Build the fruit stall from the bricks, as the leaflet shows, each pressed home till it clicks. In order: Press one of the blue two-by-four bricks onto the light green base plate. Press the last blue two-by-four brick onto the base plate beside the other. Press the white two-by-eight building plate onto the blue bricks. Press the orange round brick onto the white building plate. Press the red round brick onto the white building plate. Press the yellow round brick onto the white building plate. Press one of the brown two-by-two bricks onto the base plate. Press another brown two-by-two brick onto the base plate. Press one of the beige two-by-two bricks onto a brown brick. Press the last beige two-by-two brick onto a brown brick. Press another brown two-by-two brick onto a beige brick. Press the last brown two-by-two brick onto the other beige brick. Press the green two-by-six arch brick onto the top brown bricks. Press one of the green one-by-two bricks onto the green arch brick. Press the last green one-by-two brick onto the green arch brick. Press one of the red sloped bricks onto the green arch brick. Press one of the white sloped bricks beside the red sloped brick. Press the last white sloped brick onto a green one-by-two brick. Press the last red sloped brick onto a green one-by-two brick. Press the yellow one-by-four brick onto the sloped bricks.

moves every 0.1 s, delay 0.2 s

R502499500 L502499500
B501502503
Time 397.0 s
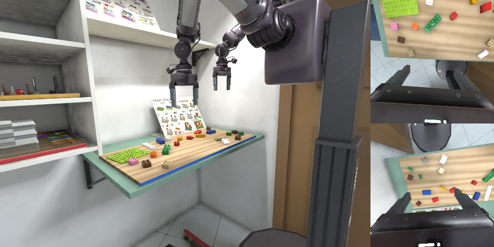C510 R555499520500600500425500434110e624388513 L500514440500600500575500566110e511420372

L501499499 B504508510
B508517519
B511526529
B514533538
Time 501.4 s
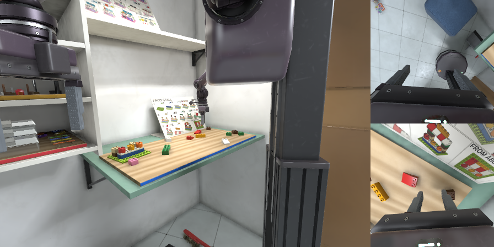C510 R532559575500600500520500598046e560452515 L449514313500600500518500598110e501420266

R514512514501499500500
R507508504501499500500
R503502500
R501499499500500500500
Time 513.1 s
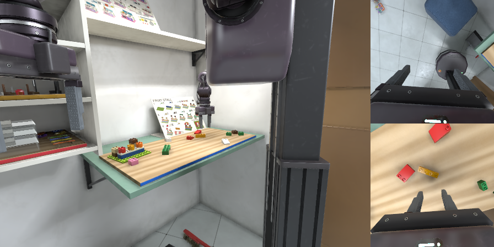C510 R532555522500600500590500543046e589444501 L449514313500600500518500598110e501420266

R552503527500507500500e512494488
R553503527500507500500e507496492
R552503527501507500500e505498494
R549504525501507499500e503501497
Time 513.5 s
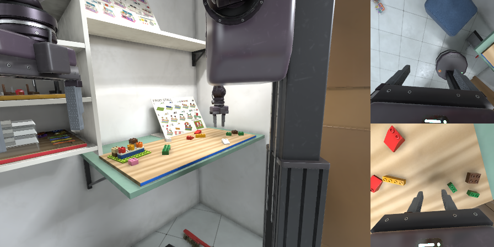C510 R555557535500600499595500532046e597441494 L449514313500600500518500598110e501420266

R544507521500506499500e500504501
R530511515500504500500
R517514509501502500500
R508509504501501500500
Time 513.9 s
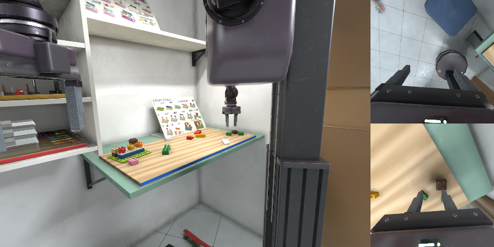C510 R579560547500600500598500522046e597442494 L449514313500600500518500598110e501420266

hold
hold
hold
hold
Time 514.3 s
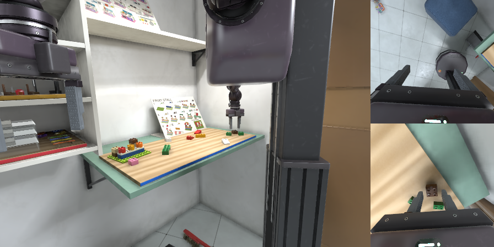C510 R581563548500600500598500520046e597444494 L449514313500600500518500598110e501420266

R500500498
hold
R500499498
hold
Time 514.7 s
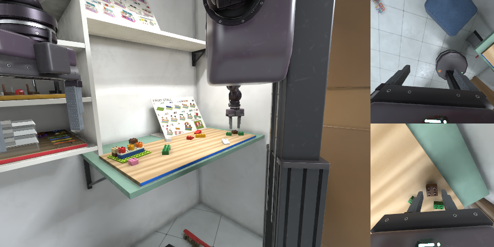C510 R581564548500600500598500520046e597444494 L449514313500600500518500598110e501420266

hold
hold
R501508499
R501515500500501500500
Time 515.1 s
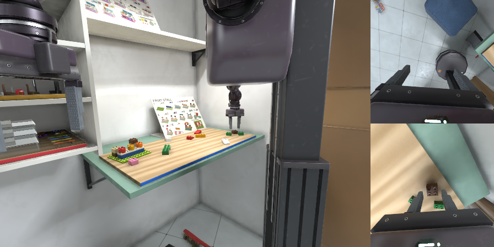C510 R581563548500600500598500520046e597444494 L449514313500600500518500598110e501420266

R501515500
R501512499
R501507499
hold
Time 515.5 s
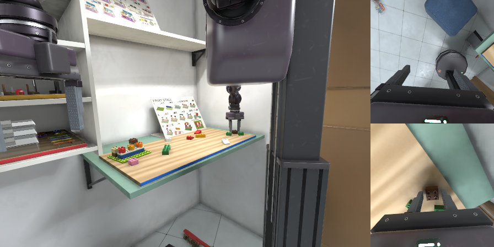C510 R581569548500600500598500520046e595446496 L449514313500600500518500598110e501420266

hold
R500499499500500500460
R501499499500500500460
R501499499500500500460
hold
R501499499500500500460
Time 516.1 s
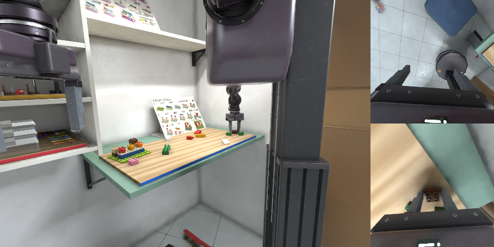C510 R581571548500600500598500520046e595448497 L449514313500600500518500598110e501420266

R501499499500500500469
hold
R500500499
R500501499
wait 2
R499487499
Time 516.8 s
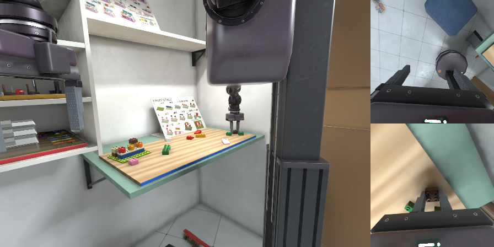C510 R581571548500600500598500520031e595448497 L449514313500600500518500598110e501420266

R495473496500499501500e509485490
R482470486500497500500e511485488
R466474477500496500500
R454483472500495500500
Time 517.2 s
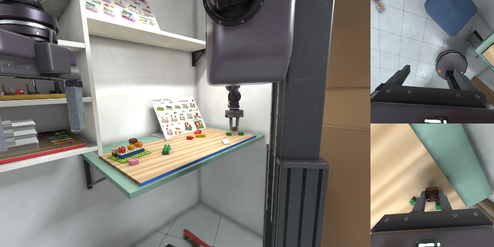C510 R579563547500600500598500521031e596444495 L449514313500600500518500598110e501420266

R449493469500493500500
R448497468500493500500e494502506
R448497468499494500500e492507509
R448496468499494501500e489509512
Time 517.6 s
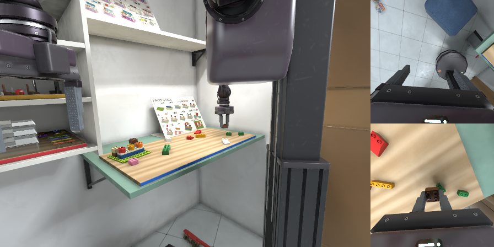C510 R558557534501600500596499530031e598440493 L449514313500600500518500598110e500419266

R449496469500493501500e483507516
R449497468500493500500e476508521
R448497468500494500500e470511523
R447497469500494500500e465512524
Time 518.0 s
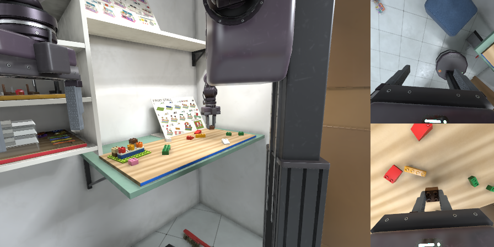C510 R535556521500600500592500539031e592443498 L449514313500600500518500598110e501420266

R449497468499493500500e461514523
R449496468500493500500
R449496468500494500500
R448496468500494501500
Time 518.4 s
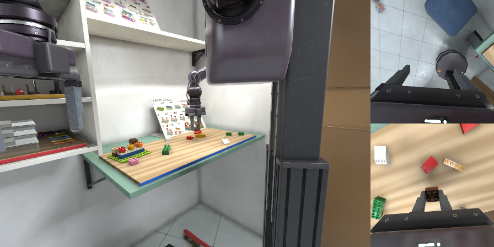C510 R508555505501600500587500549031e572449511 L449514313500600500518500598110e501420266

R449497468500493500500
R449496468500493500500
R449496469500494500500
R449496468500494501500
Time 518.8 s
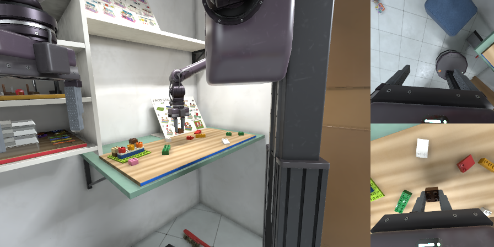C510 R484553491501600500582499558031e546453516 L449514313500600500518500598110e501420266

R449496468500493501500e439503489
R448496469500493500500
R449496469500494500500
R449497468500494500500
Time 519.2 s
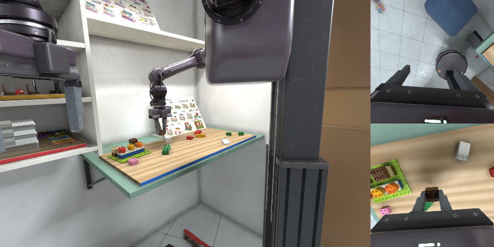C510 R464552479500600500576500565031e526455514 L449514313500600500518500598110e501420266

R449497468500493501500
R449497468500493501500
R449499469500494501500e454499460
R452502470500494500500e456494454
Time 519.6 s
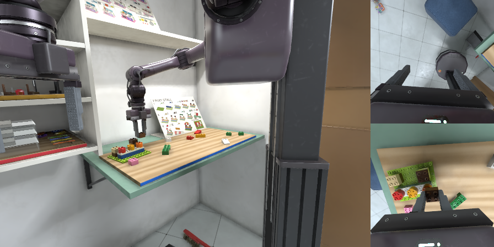C510 R440551465501600500569499572031e501457503 L449514313500600500518500598110e501420266

R457505474500494500500e463497453
R470510483500496501500e475505464
R486515491500498501500e486509477
R496510498
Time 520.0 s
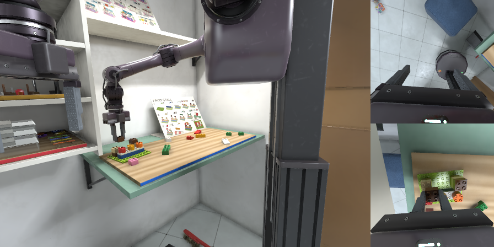C510 R419553453501600500563499578031e482455484 L449514312500600500518500598110e501420265

hold
R502500501
hold
hold
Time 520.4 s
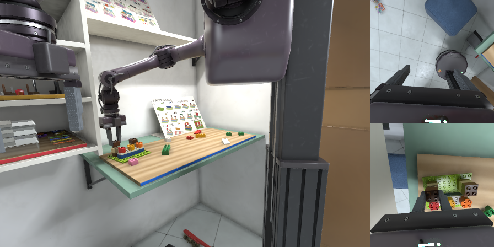C510 R417556451501600500562499579031e479458479 L449514313500600500518500598110e501420265

hold
R502500502
R503500503
hold
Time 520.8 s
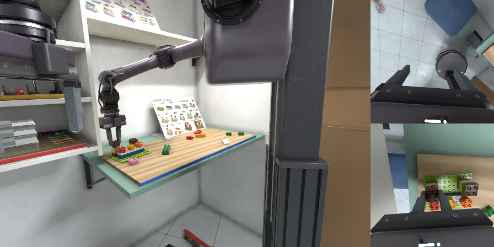C510 R417557451501600500562499579031e479458478 L449514312500600500518500598110e501420265

hold
hold
R502501500
R502503501
R502504501
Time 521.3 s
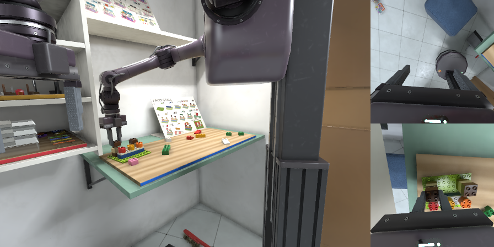C510 R417557452501600500562499579031e479458479 L449514312500600500518500598110e501420265

R501504501
R501507501
R502509501
R502508501
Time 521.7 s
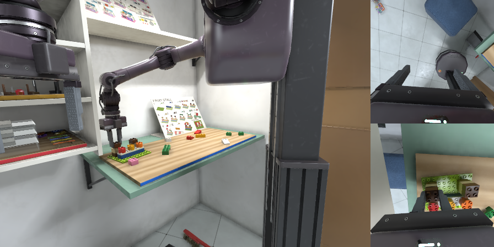C510 R417558452501600500562499579031e479459479 L449514312500600500518500598110e501420265

R502506501499500500500
hold
hold
R502503501
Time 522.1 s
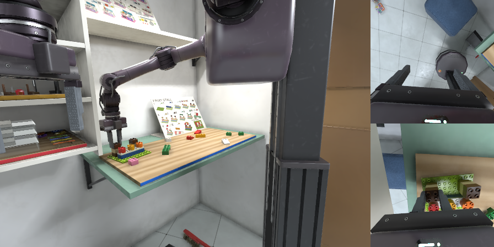C510 R417559452500600500562500578031e479459478 L449514312500600500518500598110e501420266

R502500501500500500510
R502499501
hold
hold
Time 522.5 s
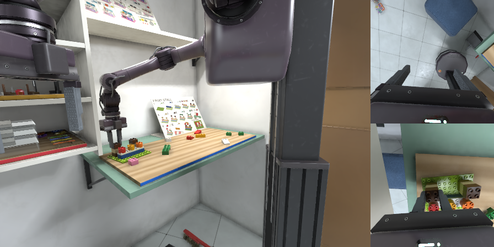C510 R417559452501600500562500579031e479459478 L449514312500600500518500598110e501420266

hold
hold
R501497500
R501487500
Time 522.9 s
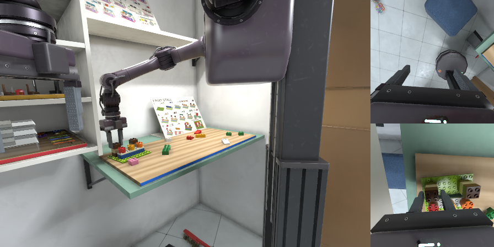C510 R417559452501600500562500578041e479459479 L449514312500600500518500598110e501420265

R503477501500501500505
R515477504500506500500
R527484507500511500500
R537494510500516500500
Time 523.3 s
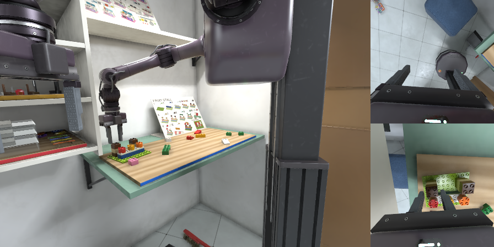C510 R418553452500600500563500577041e480457480 L449514312500600500518500598110e501420265

R543503512500519500500
R546507512500520500500
R545507511499521500500
R545507511499521500500
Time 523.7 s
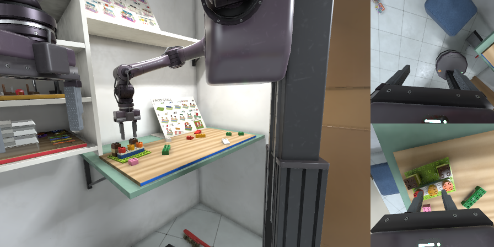C510 R435551456500600500581500559046e490456493 L449514313500600500518500598110e501420265

R545508511500520500500e529503520
R545508511500520499500e529501518
R544508510500520499500e530501517
R543510510500519500500
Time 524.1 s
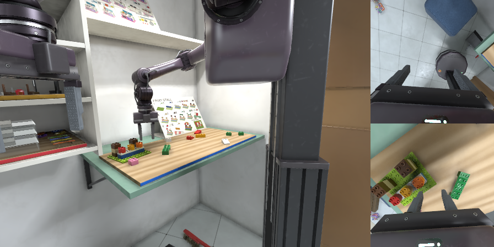C510 R455555461500600500595500530046e505458505 L449514313500600500518500598110e501420265

R538512509500517500500
R527515507500512500500
R516516504500507500500
R507511502
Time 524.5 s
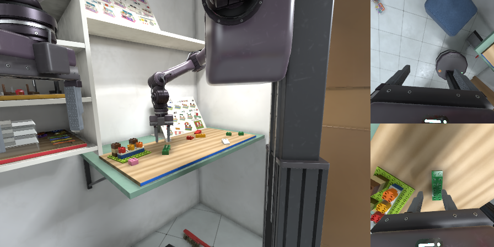C510 R473561465500600500600500501046e520460512 L449514313500600500518500598110e501420266

hold
hold
R501499499500500500500
hold
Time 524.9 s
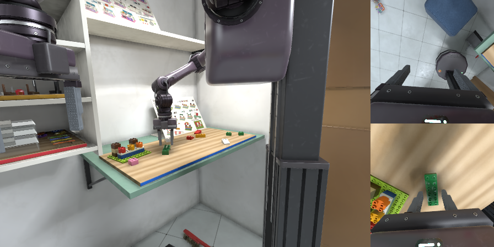C510 R474564466500600500600500499046e521461512 L449514313500600500518500598110e501420266

R501500500
R501507500
R500514500
R500514500
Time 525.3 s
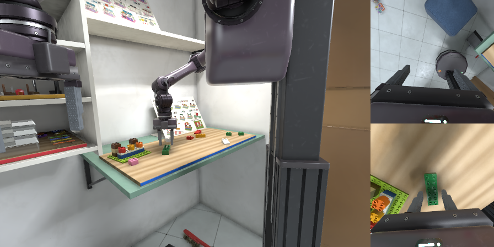C510 R474565465500600500600500499046e521461512 L449514313500600500518500598110e501420266

R501511500
R501506500
hold
hold
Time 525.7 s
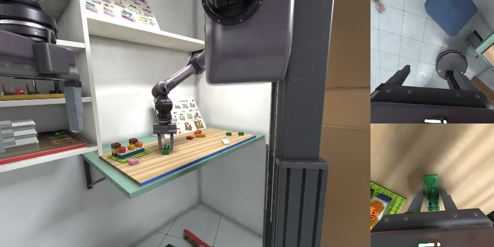C510 R474570465500600500600500499046e519463511 L449514313500600500518500598110e501420266

R501499500500500500460
R501499500500500500460
R501499500500500500460
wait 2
R501500500500500500462
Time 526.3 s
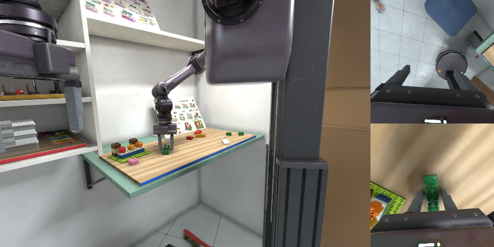C510 R474570465500600500600500499045e519463511 L449514313500600500518500598110e501420266

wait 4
R501501500
hold
hold
R499487500500501500500
R495473499500503500500
